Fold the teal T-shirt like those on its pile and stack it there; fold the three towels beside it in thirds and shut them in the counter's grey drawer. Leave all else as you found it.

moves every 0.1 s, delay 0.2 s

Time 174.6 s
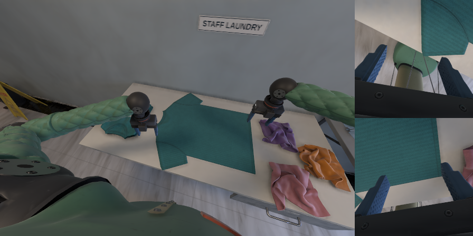C550 R603636352500600500596500472073e684567258 L461643340500600500600500501074e339611317 E516549

R498537466 L519529484500493500500
R498539466500500500494e502511485 L519531484501492500494
R498539468 L519533484500492500500
R498540470500500500494 L519534485500492499494
R498541471 L518535485500492499500
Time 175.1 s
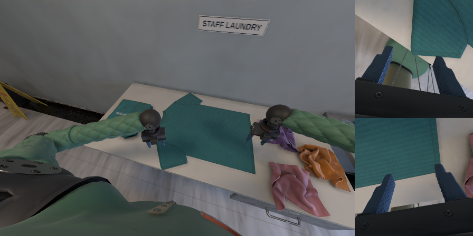C550 R602656335500600500596500472062e687574247 L471658332499600500599501514062e348626315 E516549

R499541473 L517536486501492500500
R500543474 L517539486501494500500
R500544476e498514494 L517540487
R499540481e497513499 L514539489
R499536485e496513501 L511537491
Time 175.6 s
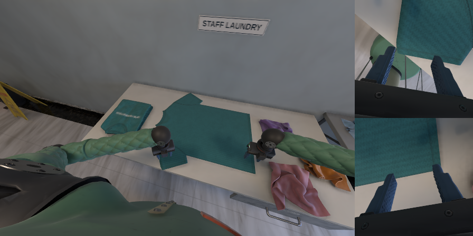C550 R602679322500600500596500472056e687581239 L480678326500600500597500526056e357641309 E516549

R499528489 L508529493
R499519492 L505520495
R499510495 L502511497
L500503498
hold
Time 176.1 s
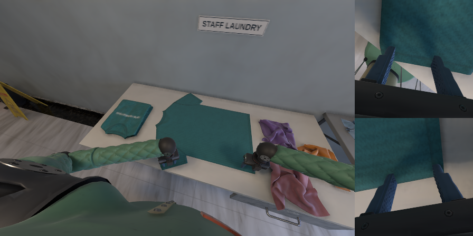C550 R601695315500600500596500472056e686587237 L485694322500600500597500526056e361648303 E516549

hold
L499499500
hold
R498497499
L498498500
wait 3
